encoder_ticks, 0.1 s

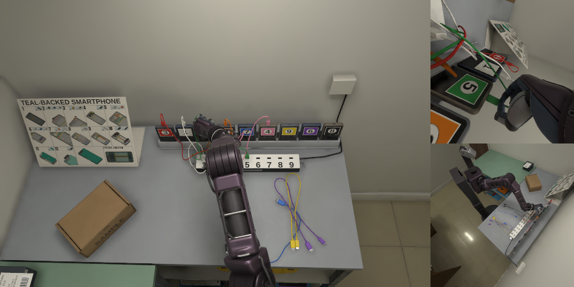R joints 143 46 127 91 138 51 -44, 390 -691 181, 27 -89 -38, 96 27 5, 0, tips 14 32 90, 16 44 92, 5 38 53, -9 35 48, -18 35 43. Torso joints 647. Base. Camera 39 -13 1240, 22 -47 -85, -95 -30 -8
3673,2566,3492,3078,3622,2628,1543,0,14,32,90,16,44,92,5,38,53,-9,35,48,-18,35,43,647,0,0,2048

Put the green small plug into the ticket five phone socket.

3674,2564,3492,3082,3623,2630,1541,0,16,43,83,19,32,83,5,38,53,-9,36,47,-18,34,43,647,0,0,2048
